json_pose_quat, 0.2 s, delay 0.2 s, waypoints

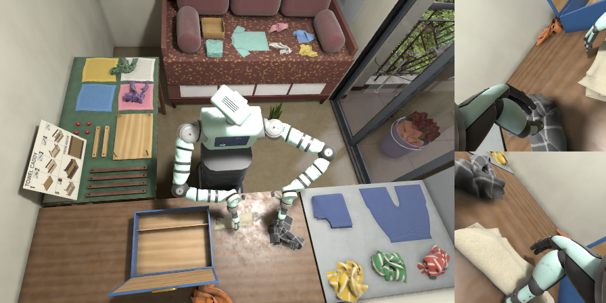R 466 13 54, 0 0 -100, 99 14 0, 81, tips 13 -10 103, 18 89 104, 3 90 105. L 479 255 143, -9 2 -100, -98 18 9, 22, tips 13 -22 104, 18 -57 105, 4 -57 105. Base. Camera 760 -206 1580, -44 13 -89, 10 99 9
{"right": {"position": [0.466, 0.013, 0.054], "rotation": [0.003, 0.657, 0.754, 0.000], "gripper": 0.081, "thumb": [0.013, -0.010, 0.103], "index": [0.018, 0.089, 0.104], "middle": [0.003, 0.090, 0.105]}, "left": {"position": [0.479, 0.255, 0.143], "rotation": [0.028, 0.641, -0.766, -0.033], "gripper": 0.022, "thumb": [0.013, -0.022, 0.104], "index": [0.018, -0.057, 0.105], "middle": [0.004, -0.057, 0.105]}, "base": [0.000, 0.000, 0.000]}

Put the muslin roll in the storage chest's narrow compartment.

{"right": {"position": [0.466, 0.013, 0.048], "rotation": [0.000, 0.658, 0.753, 0.003], "thumb": [0.013, -0.009, 0.103], "middle": [0.004, 0.089, 0.105]}, "left": {"position": [0.479, 0.254, 0.142], "gripper": 0.021, "thumb": [0.013, -0.023, 0.105], "index": [0.018, -0.057, 0.106], "middle": [0.003, -0.057, 0.105]}}
